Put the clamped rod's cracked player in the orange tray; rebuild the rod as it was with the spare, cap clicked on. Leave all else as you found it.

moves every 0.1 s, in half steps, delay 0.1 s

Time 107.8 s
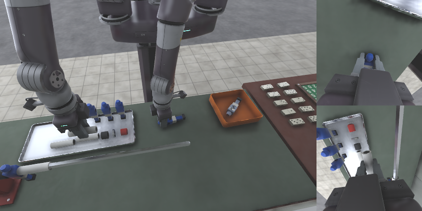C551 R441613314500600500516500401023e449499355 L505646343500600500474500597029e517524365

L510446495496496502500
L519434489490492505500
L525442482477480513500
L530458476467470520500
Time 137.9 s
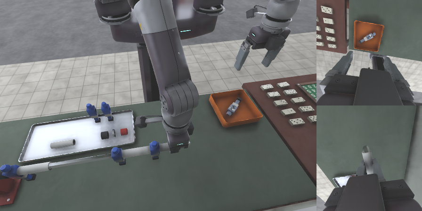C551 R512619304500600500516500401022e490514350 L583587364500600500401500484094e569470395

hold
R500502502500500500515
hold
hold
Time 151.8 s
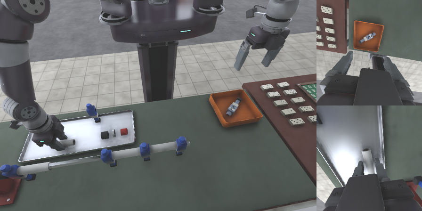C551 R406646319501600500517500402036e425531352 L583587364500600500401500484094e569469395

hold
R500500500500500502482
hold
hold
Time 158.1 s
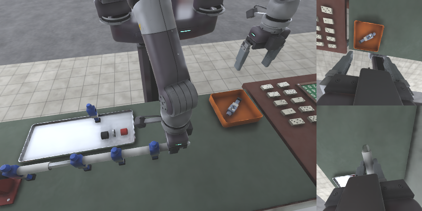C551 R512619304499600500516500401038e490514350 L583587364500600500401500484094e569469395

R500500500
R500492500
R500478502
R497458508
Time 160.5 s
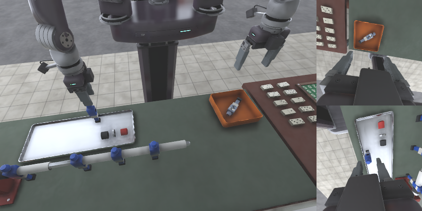C551 R437609346501600500518499402043e445487372 L583587364500600500401500484094e569469395

hold
hold
hold
hold
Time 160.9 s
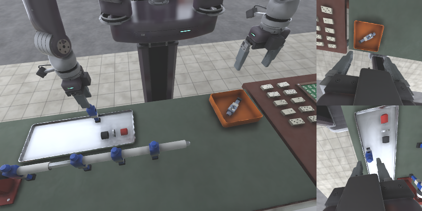C551 R434612347500600500518500402043e443490371 L583587364500600500401500484094e569469395

hold
R500514500500500500494
R500528500
R500548500
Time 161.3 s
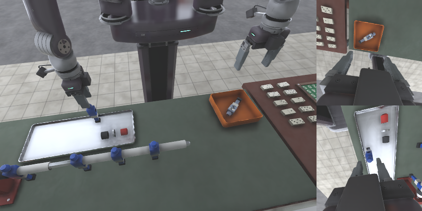C551 R434614347500600500518500402037e442492369 L583587364500600500401500484094e569469395

R500560500
R500554500
R500538500
R500518500
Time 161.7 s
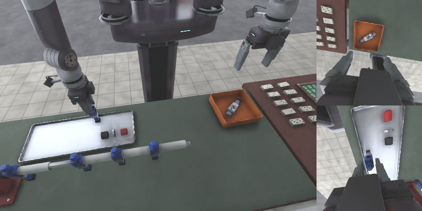C551 R434625347500600500518500402037e440500364 L583587364500600500401500484094e569469395

R502506502
hold
R500500502500500500482
hold
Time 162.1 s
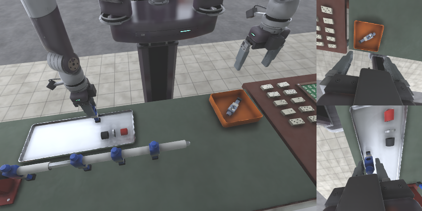C551 R434626347500600500518500402031e440501364 L583587364500600500401500484094e569469395

hold
R500502500
R500502500500500500493
R500502500500500500504
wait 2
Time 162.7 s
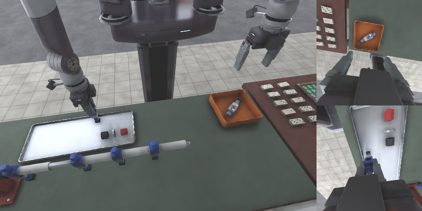C551 R434626347500600500518500402024e440501364 L583587364500600500401500484094e569469395

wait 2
R502484502
R508466503
R524442498
R546430495500500500500
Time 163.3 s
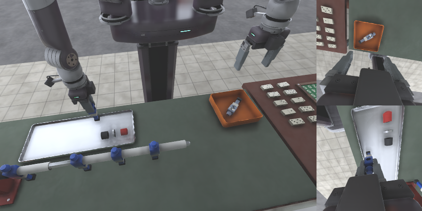C551 R435621347500600500518500402024e441498365 L583587364500600500401500484094e569469395

R573444487
R596470476
R608492471500502498500
R612500471
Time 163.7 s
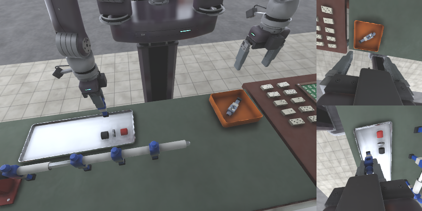C551 R453611342499600500518500402024e456489368 L583587364500600500401500484094e569469395

R612502471
R612502473
R612502471
R612504471
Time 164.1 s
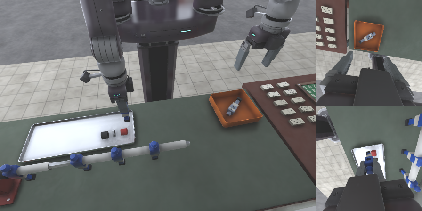C551 R476611336499600500517500401024e470490366 L583587364500600500401500484094e569469395

R612504473
R612502473
R612502471
R612504471
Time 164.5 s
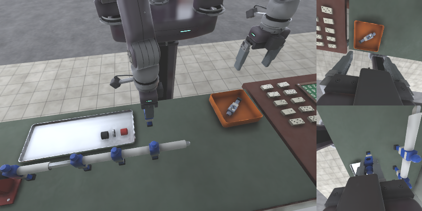C551 R496611332498600500517500402024e480493364 L583587364500600500401500484094e569469395

R612504471500502496500
R610502471
R609504465
R601508456
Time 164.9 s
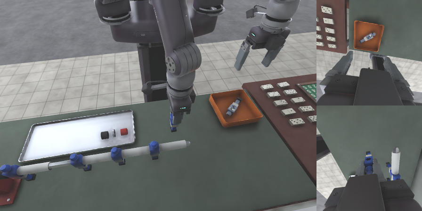C551 R521612324499600500516500401024e496502362 L583587364500600500401500484094e569469395

R578516437
R551522421
R525522429
R507518450
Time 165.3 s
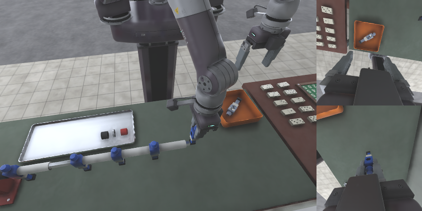C551 R533616311500600501516501401024e502515355 L583587364500600500401500484094e569469395

R500510474
hold
hold
hold
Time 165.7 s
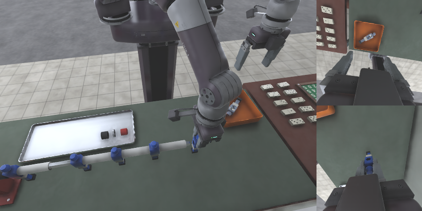C551 R533617307500600500516500401024e501518353 L583587364500600500401500484094e569469395

hold
R492498499
R484498497
R476498496
R470502498
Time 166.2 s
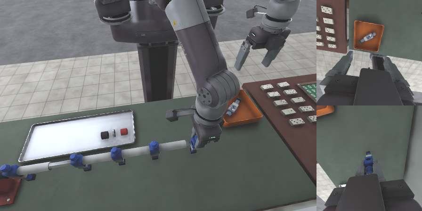C551 R531616307500600500516500401024e500517353 L583587364500600500401500484094e569469395

R460502497
R452500495
R452500493
R462500494500500502500
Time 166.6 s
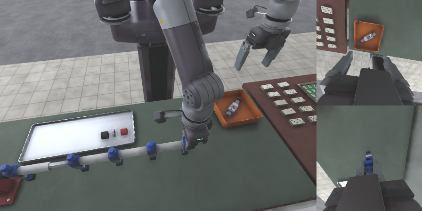C551 R522616305501600500516500401024e495514351 L583587364500600500401500484094e569469395

R478502497
R492502499
Re493506510 Le498504506
hold
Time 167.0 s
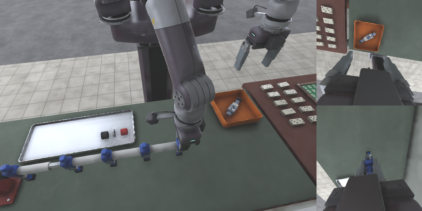C551 R520616305499600500516500401024e494514351 L583587364500600500401500484094e569470396

hold
hold
R500500500500500500515
hold
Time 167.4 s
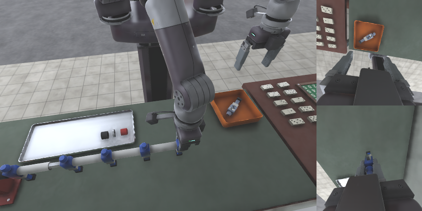C551 R520616305500600500516500401024e494514352 L583587364500600500401500484094e568470396

hold
R498502502
R498498502
R498484502
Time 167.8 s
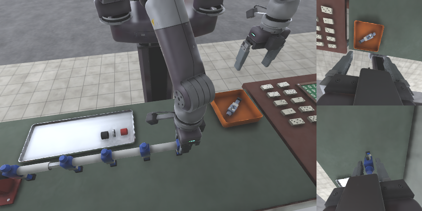C551 R519616305500600500516500401039e494514352 L583587364500600500401500484094e568470396

R500464504
R495436510
R489422521
R471442546
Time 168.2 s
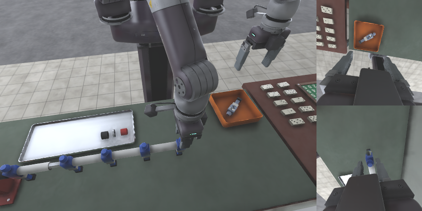C551 R519604306500600500516500401039e492505355 L583587364500600500401500484094e568470396

R451476571500500500510
R427508571
R408530556e454480523 Le500500498
R395544537e451498507
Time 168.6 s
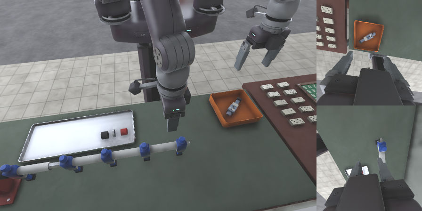C551 R505604319500600499516499401049e484495362 L583587364500600500401500484094e568470396

R392548525e448508497 Le500500498
R392550521
R393550519
R391550519500498502500
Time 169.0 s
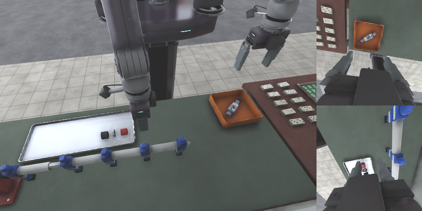C551 R483613323501600500516500401049e473497361 L583587364500600500401500484094e568470396

R391550519
R391550519
R393552517
R399560515
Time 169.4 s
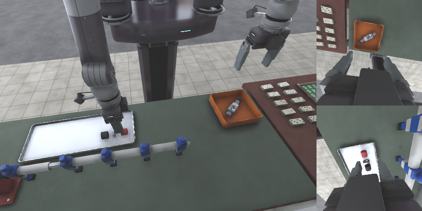C551 R464622327501600500517500401049e464501358 L583587364500600500401500484094e568470396

R409566512
R435560508
R462546502
R484526501
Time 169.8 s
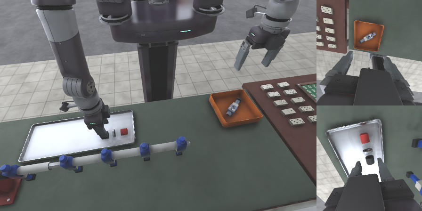C551 R447635328501600500517500401049e450512354 L583587364500600500401500484094e568470396

R496510500500500502500
hold
hold
hold
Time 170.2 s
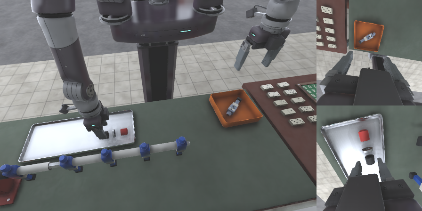C551 R447636328500600500517500401049e450513353 L583587364500600500401500484094e568470396

R498520500500500500494
R498538500
R500548498
R500544498
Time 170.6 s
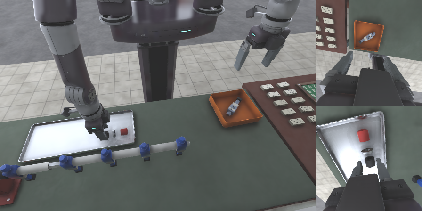C551 R447642328500600501517501401043e450519351 L583587364500600500401500484094e568470396

R500528500
hold
hold
R500500500500500500482
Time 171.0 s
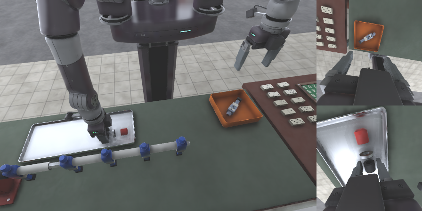C551 R447646328500600500517500401043e450522351 L583587364500600500401500484094e568470396

hold
hold
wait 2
R500502502498500500494
hold
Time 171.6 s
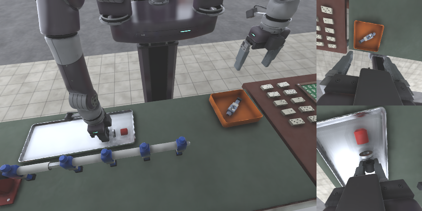C551 R447646328500600500517500401029e450522350 L583587364500600500401500484094e568470396

hold
hold
R502486502
R506468502
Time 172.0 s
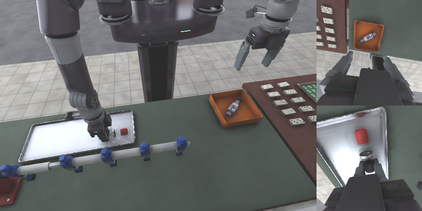C551 R447645328500600500517500401029e450521351 L583587364500600500401500484094e568470396

R518440501
R536424500
R562430498
R588452496
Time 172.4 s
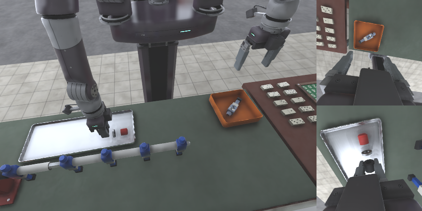C551 R452632328500600499517499401029e456509355 L583587364500600500401500484094e568470396

R603472493
R609484493
R611488493
R613488491
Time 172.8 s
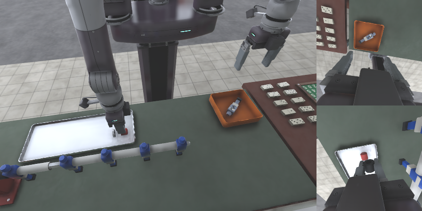C551 R470627327499600500517500401029e467506356 L583587364500600500401500484094e568470396

R613488491
R611490493
R611488491
R611490493
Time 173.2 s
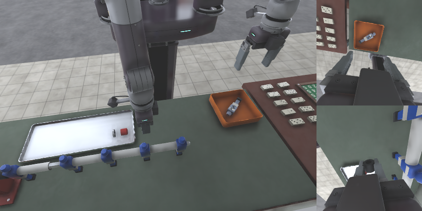C551 R495624325499600500517500401029e484506358 L583587364500600500401500484094e568470396

R611490493
R611488491
R609488485500502498500
R604490475
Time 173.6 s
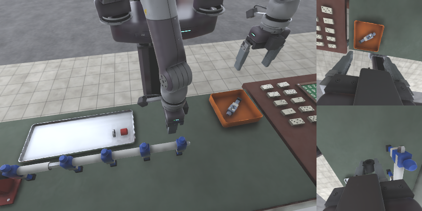C551 R517621323499600500517500401029e496509359 L583587364500600500401500484094e568470396

R581492451
R555494431
R526498434
R509502450
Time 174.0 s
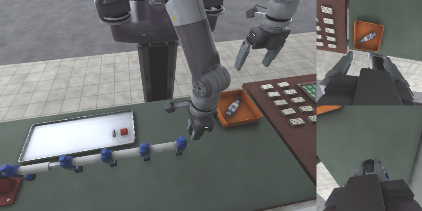C551 R532619312499600500516501401029e502518355 L583587364500600500401500484094e568470396

R502502474
hold
hold
hold
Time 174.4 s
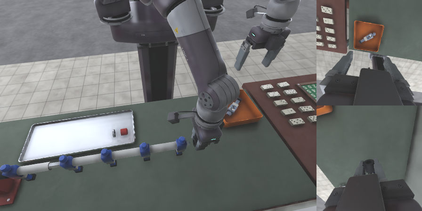C551 R533620307499600500516500401029e501521353 L583587364500600500401500484094e568470396

hold
R490500499
R480500499
R474500498
R472500496
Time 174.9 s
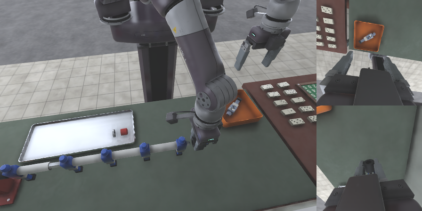C551 R531620307500600500516500401029e500520353 L583587364500600500401500484094e568470396

R464502496
R456502495
R458500495
R466500496
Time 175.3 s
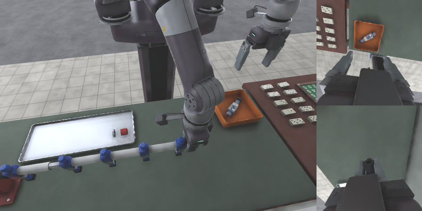C551 R523620306500600500516500401029e495517352 L583587364500600500401500484094e568470396

R480502499
hold
hold
hold
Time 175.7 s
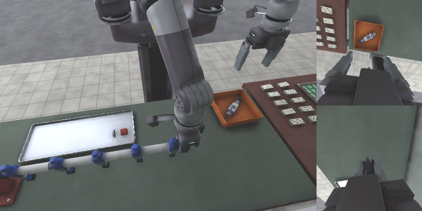C551 R520620305500600500516500401029e494517351 L583587364500600500401500484094e568470396

R500500502500500500515
hold
hold
hold
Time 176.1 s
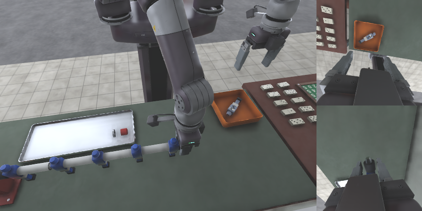C551 R520620305500600500516500401044e494517351 L583587364500600500401500484094e568470396

R498492500
R498476500
R498448502
R498420506
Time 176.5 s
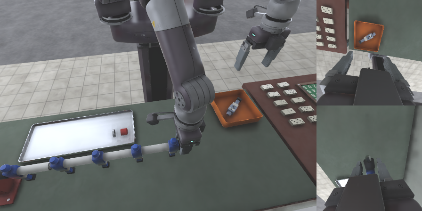C551 R520614305500600500516500401044e494513352 L583587364500600500401500484094e568470396

R491416519
R477438545
R458472563502500500508
R435502570
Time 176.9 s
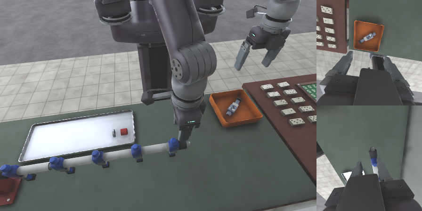C551 R515601312500600499516499401052e490499359 L583587364500600500401500484094e569470396

R416526563
R405542546e453494515 Le500500498
R400550534
R398552525500498500500
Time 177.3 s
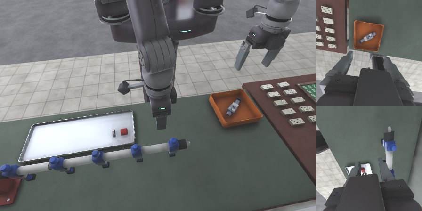C551 R497608322500600500516500401052e480496363 L583587364500600500401500484094e569470395

R398552523500498502500
R398552523
R398554523
R398554523
